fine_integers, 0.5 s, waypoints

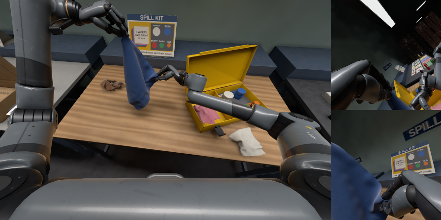R 613 45 273, 1 90 -44, 97 9 22, 0, tips 16 37 124, 24 48 124, 6 47 124, -14 43 56. L 592 154 486, 12 -65 -75, -12 74 -67, 0, tips 16 -41 125, 24 -53 125, 6 -47 125, -14 -43 56. Base. Head 0 55. Camera 122 0 661, 57 0 -82, 0 -100 0
61325,4474,27253,-13833,-17505,-11031,0,1574,3719,12420,2359,4839,12425,560,4685,12439,-1354,4253,5605,59199,15442,48574,-2353,28617,-10891,0,1601,-4131,12469,2395,-5261,12548,560,-4744,12473,-1354,-4256,5617,0,0,0,14,9614

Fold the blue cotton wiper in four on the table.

60170,3061,28623,-15404,-19659,-11325,47,1907,5737,11707,2272,3894,12027,560,3900,12016,-1341,4237,5623,61397,17246,45968,-2451,28682,-10859,0,1885,-6262,11675,2302,-4228,12131,560,-3939,12037,-1338,-4215,5648,-1,-2,-2,15,9608
